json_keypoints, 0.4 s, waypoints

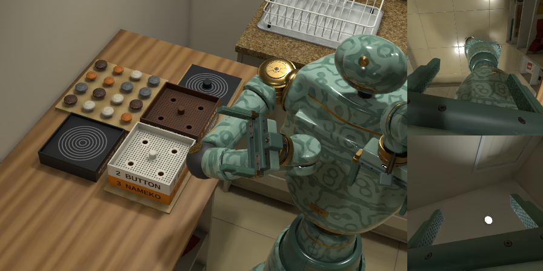R 490 -115 498, 73 -50 47, 68 60 -42, 110. L 309 162 377, 0 0 -100, 0 -100 0, 110. Base. Camera 1183 330 1327, -57 -41 -71, -62 78 5
{"right": {"points": [402.5, -56.0, 441.3, 445.8, -154.3, 525.5, 534.3, -76.5, 470.5]}, "left": {"points": [309.5, 162.5, 497.1, 309.4, 97.2, 377.3, 309.0, 227.2, 376.9]}, "base": [0.0, 0.0, 0.000]}

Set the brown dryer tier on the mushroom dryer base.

{"right": {"points": [304.9, -94.9, 501.2, 254.5, -220.3, 519.7, 383.3, -204.1, 524.7]}, "left": {"points": [309.0, 162.6, 497.1, 308.9, 97.3, 377.2, 308.6, 227.3, 376.9]}, "base": [0.0, -0.1, 0.001]}
